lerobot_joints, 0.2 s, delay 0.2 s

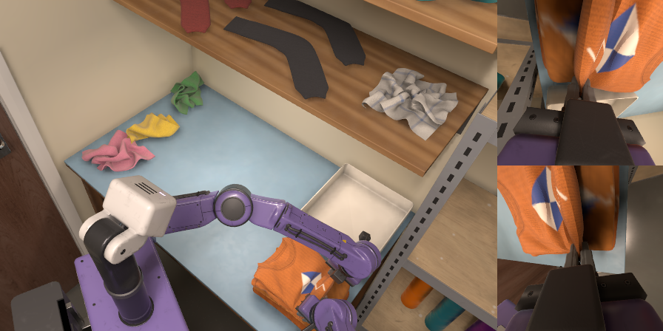R joints 128 40 45 117 -43 -47 42, 440 -77 68, 2 42 -91, 37 -85 -38, 9. L joints 107 -14 50 47 -28 -102 -76, 583 -13 69, 6 30 -95, -38 89 25, 9. Torso joints 642. Base. Camera 70 -373 1189, 32 56 -76, 89 -45 4
{"right_j1.pos": 127.5, "right_j2.pos": 39.7, "right_j3.pos": 44.9, "right_j4.pos": 117.4, "right_j5.pos": -42.6, "right_j6.pos": -47.3, "right_j7.pos": 42.3, "right_grip.pos": 9, "left_j1.pos": 107.5, "left_j2.pos": -14.4, "left_j3.pos": 50.2, "left_j4.pos": 46.8, "left_j5.pos": -28.4, "left_j6.pos": -101.6, "left_j7.pos": -75.9, "left_grip.pos": 10, "t1.pos": 642.2, "forward.pos": 0.0, "left.pos": 0.0, "turn_left.pos": 0.0}

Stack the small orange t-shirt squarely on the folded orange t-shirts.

{"right_j1.pos": 129.8, "right_j2.pos": 38.1, "right_j3.pos": 44.4, "right_j4.pos": 116.8, "right_j5.pos": -42.0, "right_j6.pos": -50.1, "right_j7.pos": 43.9, "right_grip.pos": 25, "left_j1.pos": 107.6, "left_j2.pos": -14.4, "left_j3.pos": 50.9, "left_j4.pos": 45.5, "left_j5.pos": -28.3, "left_j6.pos": -100.4, "left_j7.pos": -76.5, "left_grip.pos": 26, "t1.pos": 641.9, "forward.pos": 0.1, "left.pos": 0.0, "turn_left.pos": 0.0}
